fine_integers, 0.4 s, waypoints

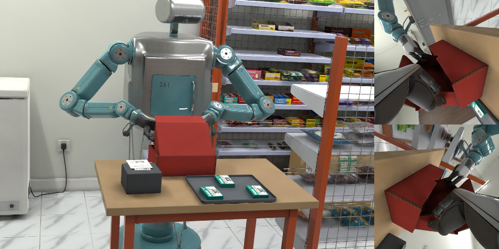R 463 -132 915, 95 -3 -32, 5 100 6, 0, tips 15 30 124, 21 44 123, 4 45 124. L 462 55 916, 95 3 -32, -5 100 -4, 1, tips 14 -27 124, 21 -43 123, 4 -45 124. Base. Camera 2354 -548 1462, -93 26 -24, 25 96 7
46278,-13180,91528,836,19000,236,0,1511,3038,12364,2054,4357,12309,445,4548,12366,46168,5545,91576,-775,18925,-61,148,1442,-2727,12440,2068,-4260,12284,390,-4490,12432,0,0,0

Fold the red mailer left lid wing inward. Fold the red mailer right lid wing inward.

46295,-13164,91489,839,19022,234,0,1842,4047,12100,1946,3755,12060,448,4405,12297,45904,5745,91678,-771,18925,-60,2114,1480,-1927,12396,2064,-6198,12579,370,-5967,12475,9,-8,1
